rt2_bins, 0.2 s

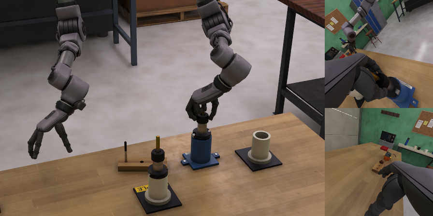R 562 -152 125, 36 9 -93, 49 -86 10, 96, tips 15 -12 123, 26 105 124, 5 106 125, -16 106 122, -40 102 103. L 396 335 184, 0 0 -100, 9 100 0, 38, tips 16 -19 124, 23 -73 126, 5 -72 125, -12 -43 56, -28 -40 51. Camera 2002 294 1112, -87 -5 -49, -6 100 0

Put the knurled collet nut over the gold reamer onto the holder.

0 128 128 128 128 128 128 0 128 128 128 128 128 128 128 128 128 128 128 128 128 128 128 128 128 128 128 128 163 150 128 130 128 128 127 128 128 127 128 128 128 128 128 128 128
